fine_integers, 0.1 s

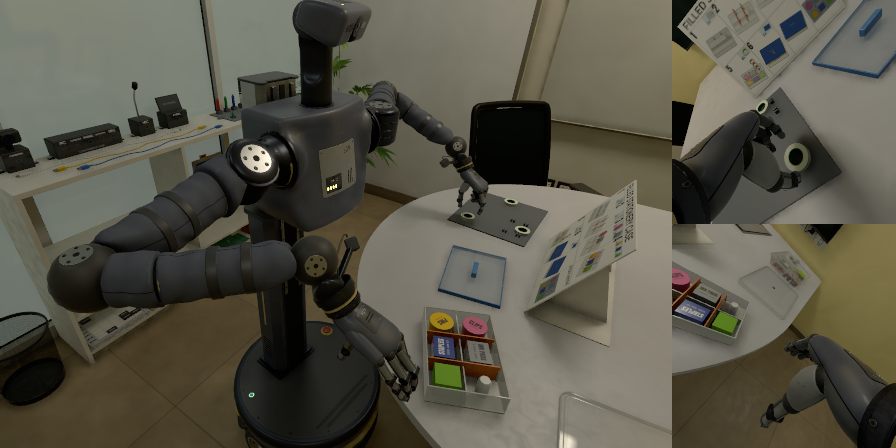R 440 -281 175, 0 0 -100, 97 26 0, 96, tips 15 -12 123, 21 106 124, 4 106 125, -13 107 122, -28 104 102. L 249 588 51, 0 -1 -100, -100 5 0, 38, tips 15 -10 124, 15 -83 125, 6 -44 74, -10 -40 66, -21 -39 59. Base. Camera 653 -647 705, -55 66 -52, 76 65 2
44006,-28062,17487,19114,24902,10,9600,1494,-1203,12307,2111,10564,12424,395,10633,12532,-1255,10668,12163,-2814,10436,10223,24872,58823,5133,21563,-22757,18,3844,1499,-1002,12443,1523,-8330,12550,625,-4363,7410,-970,-4038,6608,-2110,-3923,5936,0,0,0

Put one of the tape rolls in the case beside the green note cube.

44010,-28055,17488,19113,24903,10,9600,1492,-1200,12307,2112,10562,12425,393,10631,12533,-1256,10666,12164,-2815,10434,10224,24802,58894,3622,21635,-22817,0,3822,1534,-1003,12442,1541,-8328,12549,627,-4313,7370,-973,-4032,6573,-2171,-3934,5885,-11,0,-6
